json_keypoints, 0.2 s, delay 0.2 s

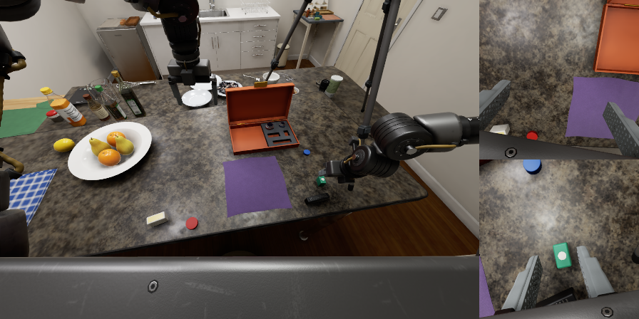R 433 -336 82, 38 0 -93, -2 -100 0, 42. L 599 139 282, 0 0 -100, 0 -100 0, 110. Base. Head 0 54. Camera 123 -1 602, 59 0 -81, 0 -100 0
{"right": {"points": [387.1, -335.9, 193.1, 433.1, -305.2, 82.1, 432.0, -367.6, 82.0]}, "left": {"points": [599.2, 139.2, 402.3, 599.3, 74.2, 282.3, 599.1, 204.2, 282.3]}, "base": [0.0, 0.0, 0.000], "head": [-0.002, 0.944]}

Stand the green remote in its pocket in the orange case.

{"right": {"points": [388.3, -335.5, 185.0, 433.9, -304.9, 73.9, 432.9, -367.3, 73.8]}, "left": {"points": [599.8, 140.2, 401.9, 599.8, 75.2, 282.0, 599.6, 205.2, 281.9]}}
